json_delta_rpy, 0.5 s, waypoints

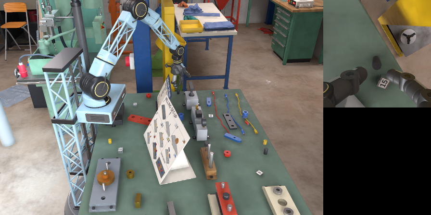R 497 507 83, 3 5 -100, 42 91 5, 31, tips 0 -28 176, 30 122 159, 0 26 178, -30 125 157. Base. Camera 661 -1439 1103, -13 84 -53, 99 13 -2

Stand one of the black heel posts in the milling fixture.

{"arm": {"position": {"x": 0.2, "y": -0.2, "z": -39.0}, "rotation": {"roll": 0.2, "pitch": -0.1, "yaw": 0.0}, "grip": 0.10, "thumb": {"thumb_x": 0.0, "thumb_y": 8.7, "thumb_z": 0.0}, "index": {"index_x": 0.0, "index_y": 3.5, "index_z": -3.4}, "middle": {"middle_x": 0.0, "middle_y": -7.1, "middle_z": 0.0}}, "base": {"forward": -0.1, "left": 0.0, "turn_left": 0.0}}
